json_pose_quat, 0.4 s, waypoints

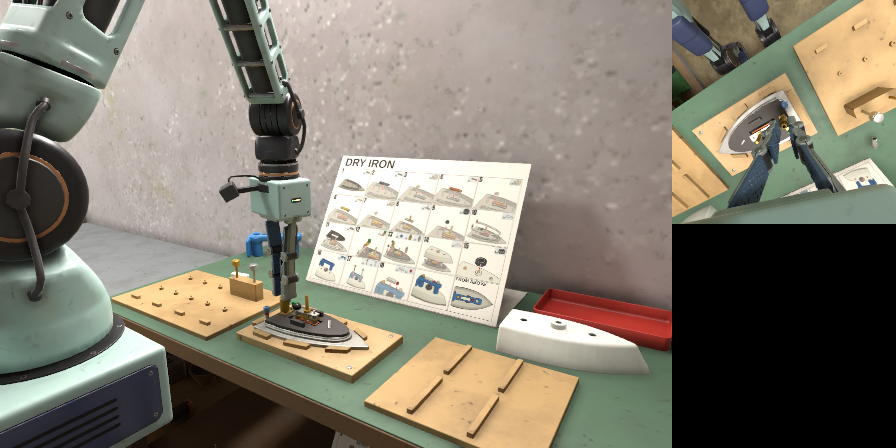R 416 65 922, 0 0 -100, 22 98 0, 16. Base. Camera -108 -480 1204, 75 62 -23, 63 -78 -2
{"arm": {"position": [0.416, 0.065, 0.922], "rotation": [0.001, -0.111, -0.994, -0.002], "gripper": 0.016}, "base": [0.000, 0.000, 0.000]}

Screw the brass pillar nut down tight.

{"arm": {"position": [0.416, 0.065, 0.923], "rotation": [-0.001, -0.112, -0.994, -0.002], "gripper": 0.000}}
